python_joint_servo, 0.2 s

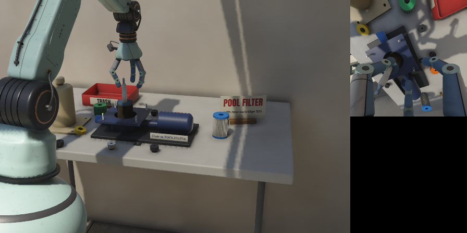R joints -6 24 87 -1 58 48, 517 57 922, 0 0 -100, 75 -66 0, 66, tips 0 -41 147, 36 20 147, -36 20 147. Torso joints 192. Base. Camera -736 -735 1389, 83 41 -38, 44 -90 -1
arm.servo_j([-0.106, 0.419, 1.525, -0.017, 1.013, 0.835])
arm.gripper.move(0.066)
arm.move_thumb(0.000, -0.041, 0.147)
arm.move_index(0.036, 0.020, 0.147)
arm.move_middle(-0.036, 0.020, 0.147)
torso.move(0.192)
base.move(0.000, 0.000, 0.000)

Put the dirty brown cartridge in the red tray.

arm.servo_j([-0.099, 0.328, 1.593, -0.016, 1.041, 0.828])
arm.gripper.move(0.067)
arm.move_index(0.036, 0.021, 0.146)
arm.move_middle(-0.036, 0.021, 0.147)
